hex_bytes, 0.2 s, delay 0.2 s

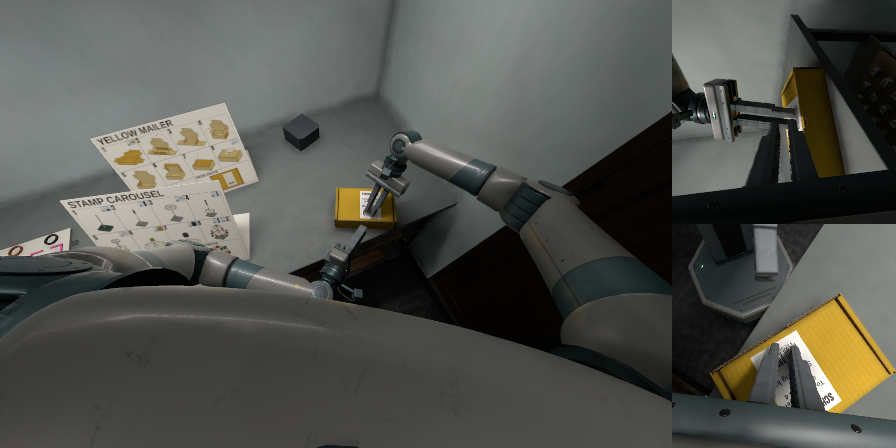R 121 724 413, -29 91 -31, -74 0 68, 14. L 83 689 317, 50 23 83, -1 97 -26, 12. Base. Camera 803, 0 89 45, 100 0 0

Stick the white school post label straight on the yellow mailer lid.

84079563780080080094F7FF7F88048008008009BF800800800
